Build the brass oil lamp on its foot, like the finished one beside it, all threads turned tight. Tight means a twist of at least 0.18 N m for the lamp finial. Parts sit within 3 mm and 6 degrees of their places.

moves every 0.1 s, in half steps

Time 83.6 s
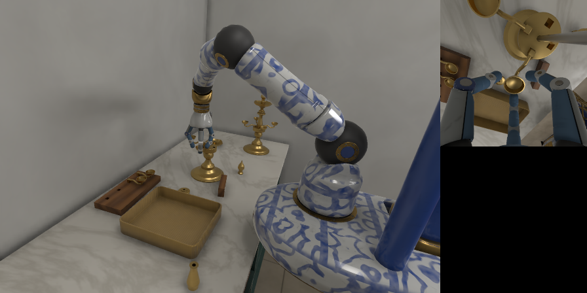C522 R487596483500600504592502460048t500468647i528516647m473516647e509501409

R500468500501498502500
R496466497501496502500
R490474494502490503500
R475482489507478508500
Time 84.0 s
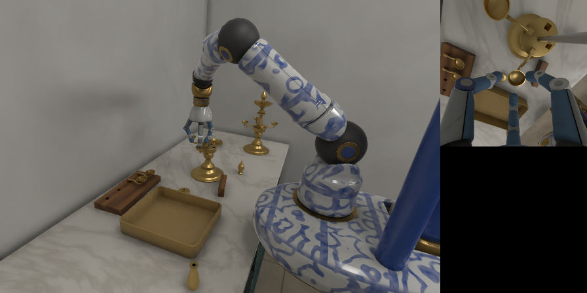C522 R485589482497600505594505466046t500469647i527516647m473516647e511497407

R463486482513464511500
R450490475517452514500
R441496471519444514500
R438506470520440512500
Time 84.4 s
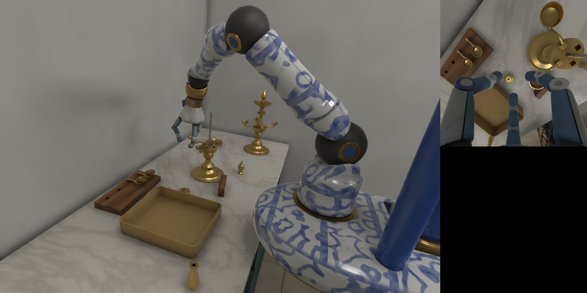C522 R474588477484598515599516502046t500469647i527516647m473516647e515492403

R435514470521438509500
R432526469519436505500
R432538469516436500500
R431548467512436493500
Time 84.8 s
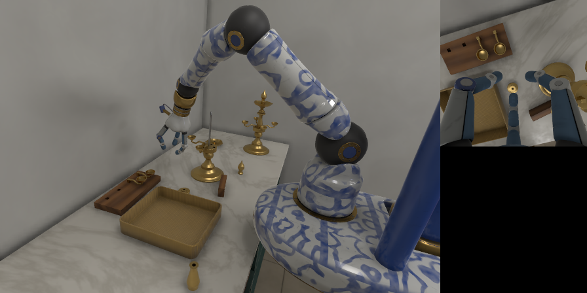C522 R460594471475595518587513548046t500469647i527516647m473516647e515492402

R430556468509436488500
R431562470504438482500
R432562472498440476500
R435556474495446475500
